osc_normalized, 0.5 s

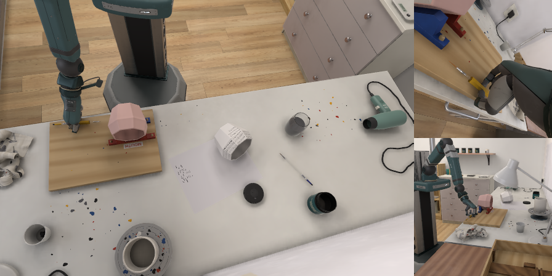R 576 -102 16, 1 -20 -98, 100 5 0, 3, tips 17 32 106, 19 57 108, 7 44 66. Base. Camera 959 308 891, -40 9 -91, -5 99 12

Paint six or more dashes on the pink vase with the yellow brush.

[-0.006, 0.011, 0.025, 0.242, -0.017, -0.337, 0.99, 0.000, 0.000, 0.000, 0.000, 0.000, 0.000, 0.000, 0.007, -0.018, 0.000, 0.000, 0.000]
